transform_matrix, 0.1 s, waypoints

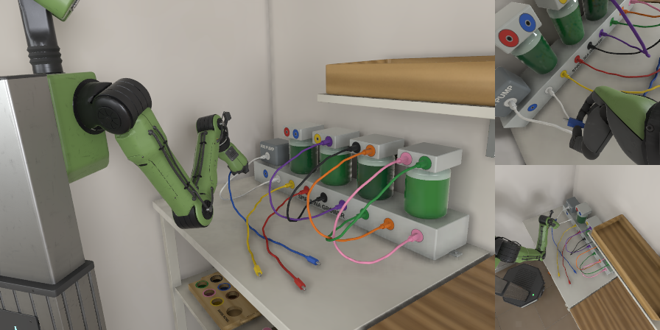R 550 -239 132, 69 35 -63, -11 -81 -58, 2, tips 17 33 107, 19 57 107, 6 44 63, -10 42 56. Base. Camera -625 -701 508, 90 32 -28, 32 -95 -6
matrix: 0.712 -0.107 0.694 0.550 -0.467 -0.810 0.355 -0.239 0.524 -0.577 -0.626 0.132; gripper: 0.002; thumb: 0.017 0.033 0.107; index: 0.019 0.057 0.107; middle: 0.006 0.044 0.063; ring: -0.010 0.042 0.056
base: 0.000 0.000 0.000

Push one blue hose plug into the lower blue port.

matrix: 0.561 -0.330 0.759 0.600 -0.695 -0.686 0.215 -0.281 0.450 -0.649 -0.614 0.130; gripper: 0.000; thumb: 0.020 0.053 0.094; index: 0.023 0.038 0.094
